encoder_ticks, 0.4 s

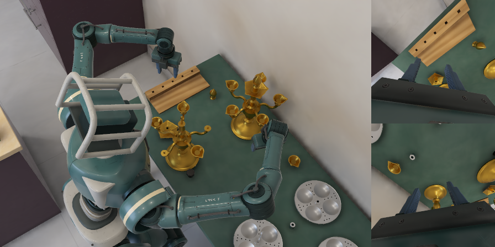R joints 110 35 -120 83 -64 62 -31, 550 -172 937, 9 22 -97, -94 35 0, 65. L joints 92 64 -91 105 91 -90 -103, 443 317 937, 0 -1 -100, 59 -80 1, 59. Torso joints 360. Base. Camera -124 -665 2403, 29 43 -86, 83 -56 0
3297,2452,678,2996,1320,2755,1692,65,3093,2780,1018,3246,3086,1019,880,59,360,0,0,2048

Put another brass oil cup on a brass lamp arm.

3167,2401,695,2744,1343,2680,1722,65,3093,2780,1017,3245,3086,1020,879,59,360,0,0,2048
